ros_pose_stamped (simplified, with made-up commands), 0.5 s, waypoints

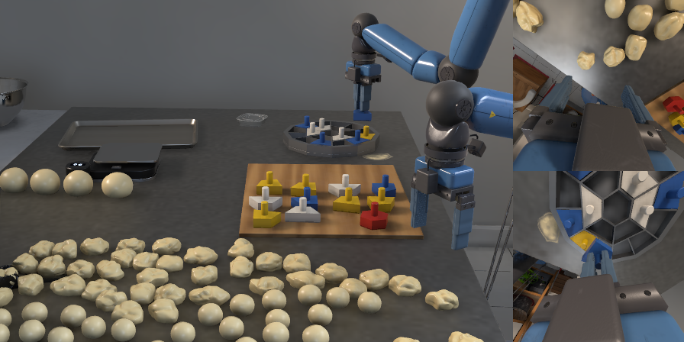R 173 -624 112, 0 1 -100, 15 -99 -1, 14. L 591 178 122, 0 0 -100, 0 -100 0, 94. Base. Camera 1429 1077 644, -45 -83 -33, -88 47 0
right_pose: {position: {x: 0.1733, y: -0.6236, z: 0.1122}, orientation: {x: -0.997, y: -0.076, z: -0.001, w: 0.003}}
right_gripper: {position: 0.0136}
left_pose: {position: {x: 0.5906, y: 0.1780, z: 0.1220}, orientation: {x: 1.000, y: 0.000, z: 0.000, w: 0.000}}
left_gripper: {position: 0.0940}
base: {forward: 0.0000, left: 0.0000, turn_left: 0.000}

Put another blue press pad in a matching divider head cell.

right_pose: {position: {x: 0.1514, y: -0.6339, z: 0.0784}, orientation: {x: -0.993, y: -0.115, z: 0.000, w: -0.001}}
right_gripper: {position: 0.0066}
left_pose: {position: {x: 0.5911, y: 0.1780, z: 0.1216}, orientation: {x: 1.000, y: 0.000, z: 0.000, w: 0.000}}
base: {forward: -0.0002, left: -0.0001, turn_left: 0.000}
